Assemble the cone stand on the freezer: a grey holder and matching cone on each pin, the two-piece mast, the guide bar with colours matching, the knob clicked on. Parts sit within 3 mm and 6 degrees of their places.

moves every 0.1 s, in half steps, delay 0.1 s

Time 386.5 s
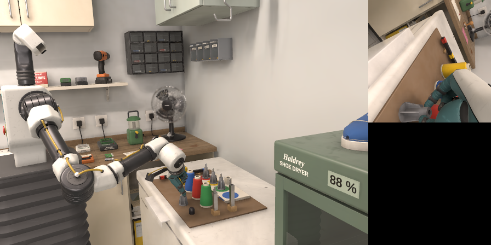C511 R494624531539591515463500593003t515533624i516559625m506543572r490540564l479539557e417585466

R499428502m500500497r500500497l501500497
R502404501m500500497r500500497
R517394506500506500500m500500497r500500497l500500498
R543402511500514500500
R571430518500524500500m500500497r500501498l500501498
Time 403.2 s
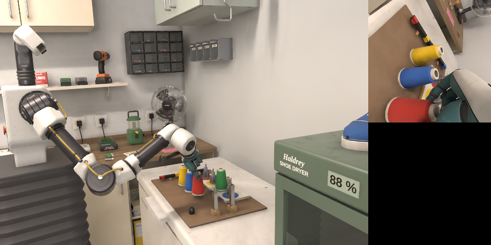C511 R510612547543590511476500597019t515523624i516570625m507545563r490542557l478541551e428592492

R509412551
R516436578
R520464593
R521486605
R523496606
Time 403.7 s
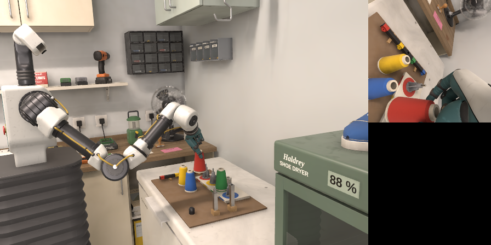C511 R513593562542590511476499597020t516523624i516570625m507545562r490542556l478541551e436587512

R522500603
R521502601
R519502586
R513500566
R507498536499500497500
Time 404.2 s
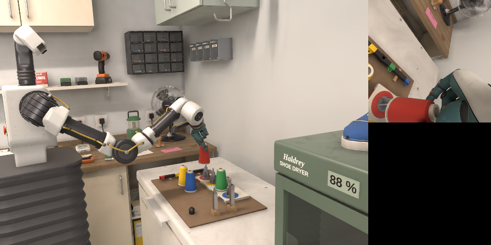C511 R520594588542590511476500597020t516523624i516570625m507545562r490542556l478541551e438578538

hold
R499496502
hold
hold
R496512503
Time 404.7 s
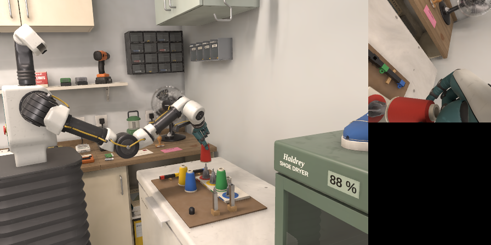C511 R521595592543590510476500597020t516523624i516570625m507545562r490542556l478541551e439576542

R496528503503500499500
R496542503
R498544499
R496548500
R496548500501500498500
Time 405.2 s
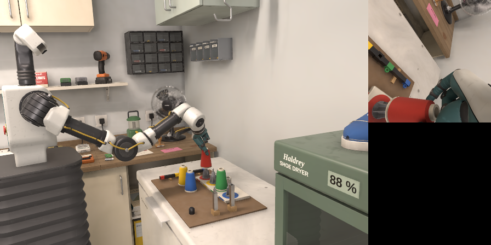C511 R522603593543590511476499597020t516523624i516570625m507545562r490542556l478541551e437579541

R496542500
R497534501
R497524501
R497514501
R496504500
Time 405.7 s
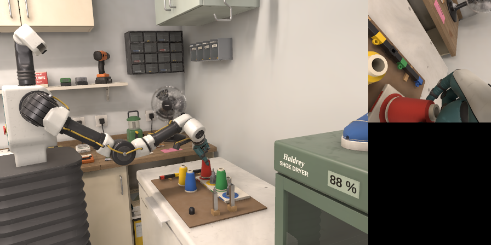C511 R521614593543589512476499597020t516523624i516570625m507545562r490542556l478541551e435582540

R496498500
hold
hold
R497498501t502517496i501484496
Rt501506499i500494499
R497498501t500499500i500501500
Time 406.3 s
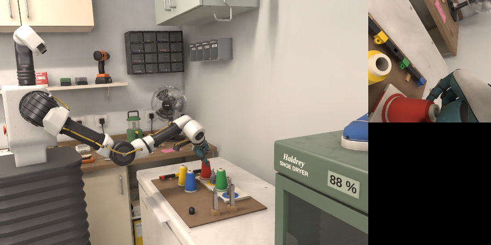C511 R521615593544589512476499597020t515523624i516570625m507545562r490542556l478541551e435582540

Rt500497500i501503500
Rt500495500i501505500
Rt500494500i500506500m500499505r500500503l500500503
Rt500496500i499504500m500498507r500499504l500499503
Rm500499508r500500505l501498506
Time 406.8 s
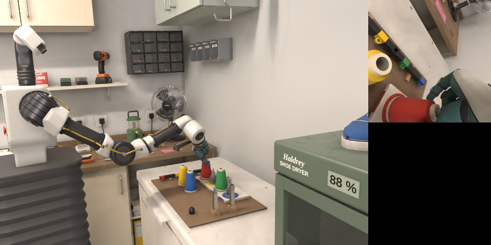C511 R521615593544589512476499597027t515518624i516576626m507545563r490542557l478541551e435582540

R496482500t500496500i499504500m500500506r500500504l500499504
R496460500i500504500m500500505r500500504l500500503
R477452493t500496500i500504500r500500502l500500502
R442466482r500500502
R413484473
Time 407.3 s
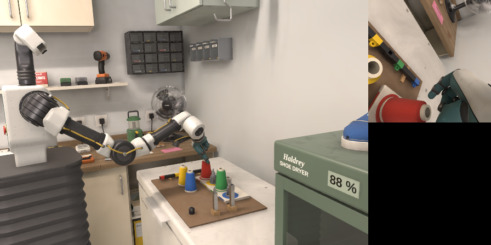C511 R520609592544589512476499597034t515513624i515581625m507543574r490542563l478540557e435583540

R400494469r500499501l501500501
R402500469497500501500r500499501
R421504476
R449502487r500499501l500499501
R476500495
